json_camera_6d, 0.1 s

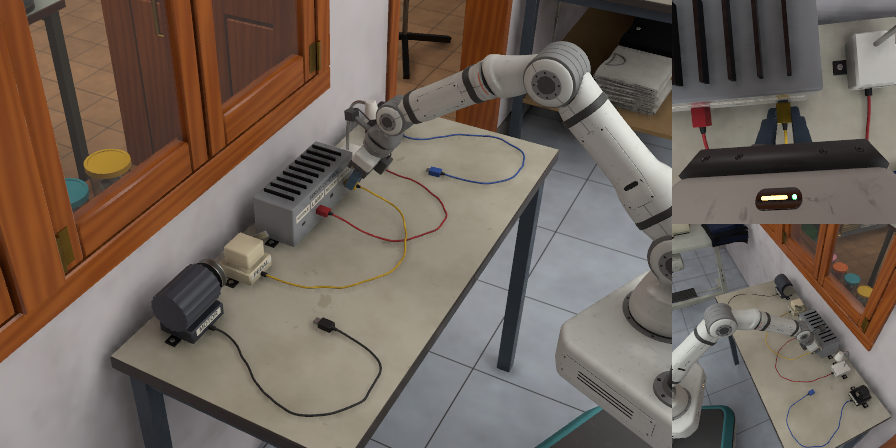R 41 -98 1971, -39 57 72, 50 -52 69, 19. Camera 1925, -1 -80 -60
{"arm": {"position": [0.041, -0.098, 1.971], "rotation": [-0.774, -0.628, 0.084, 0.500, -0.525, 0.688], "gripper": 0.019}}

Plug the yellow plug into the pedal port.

{"arm": {"position": [0.036, -0.099, 1.974], "rotation": [-0.770, -0.633, 0.078, 0.501, -0.525, 0.688], "gripper": 0.000}}
